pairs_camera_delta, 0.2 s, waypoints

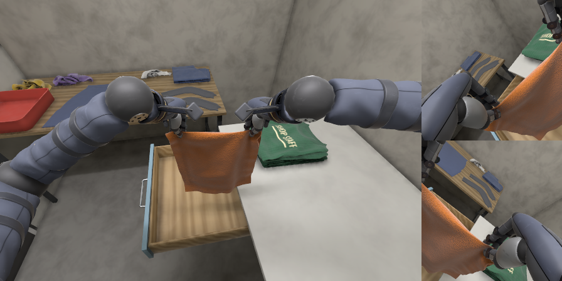R 114 -28 511, -3 60 80, -24 -78 58, 0, tips 15 40 124, 24 54 127, 4 53 125, -13 47 122, -27 49 109. L -84 -28 511, 4 61 80, -24 78 -58, 1, tips 15 -36 125, 22 -51 126, 3 -53 126, -13 -47 122, -28 -49 109. Base. Head 0 45. Camera 1495, 0 -71 -71

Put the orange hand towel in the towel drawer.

R: position x=+1 y=+0 z=-1 rotation rx=+0.1 ry=-0.1 rz=+0.0 thumb thumb_x=+4 thumb_y=+30 thumb_z=-15 index index_x=-5 index_y=-21 index_z=-10 middle middle_x=+0 middle_y=-8 middle_z=-4 ring ring_x=+0 ring_y=+0 ring_z=+0 little little_x=+0 little_y=+1 little_z=+0 | L: position x=+0 y=+0 z=-1 rotation rx=+0.1 ry=-0.1 rz=+0.0 grip=-1 thumb thumb_x=+4 thumb_y=-33 thumb_z=-15 index index_x=-3 index_y=+20 index_z=-9 middle middle_x=+2 middle_y=+10 middle_z=-5 ring ring_x=+0 ring_y=+0 ring_z=+0 little little_x=+0 little_y=+0 little_z=+0 | base forward=+5 left=+0 turn_left=+4.4
